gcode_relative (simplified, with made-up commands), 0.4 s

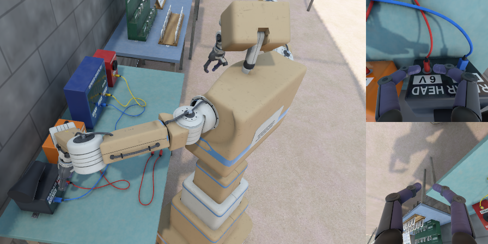R 376 -319 203, 23 -8 -97, 32 95 0, 23, tips 0 -20 146, 0 19 147. L 369 572 60, 17 13 -98, -60 80 0, 23, tips 0 20 130, 0 -20 130. Base. Camera -320 732 1037, 44 -55 -71, -72 -69 8

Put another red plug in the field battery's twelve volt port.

T1 G91 G1 X0.0 Y0.0 Z0.0 A0.0 B0.0 C0.0 S22.7
T2 G91 G1 X-24.8 Y-63.5 Z30.7 A-0.8 B0.6 C-13.3 S23.0
